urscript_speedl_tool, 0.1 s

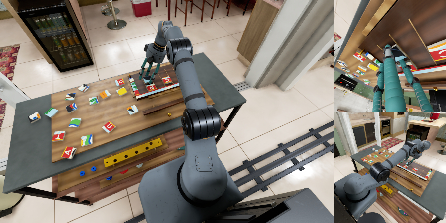R -130 668 709, -41 89 -17, 82 45 36, 58. Base. Camera 720, 0 82 57, 100 0 0

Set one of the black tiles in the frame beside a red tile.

speedl(in_tool([-0.002, 0.001, 0.004, -0.14, 0.00, 0.01]), a=5)
rq_move(109)
set_base([0.000, 0.000, 0.00])
